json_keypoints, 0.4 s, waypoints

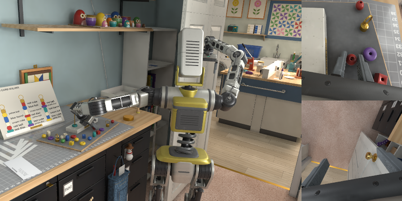R 471 -172 394, 0 0 -100, 0 100 0, 110. L 211 547 29, 53 -41 -74, -61 -79 0, 24. Base. Camera -1425 215 719, 96 -1 -29, 1 -100 7
{"right": {"points": [470.8, -172.4, 513.9, 470.8, -237.4, 393.9, 470.9, -107.4, 393.9]}, "left": {"points": [147.6, 595.7, 118.5, 198.1, 529.7, 29.2, 224.8, 564.5, 29.4]}, "base": [0.0, 0.0, 0.000]}

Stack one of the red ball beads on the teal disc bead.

{"right": {"points": [470.8, -173.5, 513.2, 470.8, -238.4, 393.1, 470.9, -108.4, 393.2]}, "left": {"points": [137.5, 604.2, 161.3, 195.1, 547.8, 71.9, 207.3, 563.7, 72.0]}}
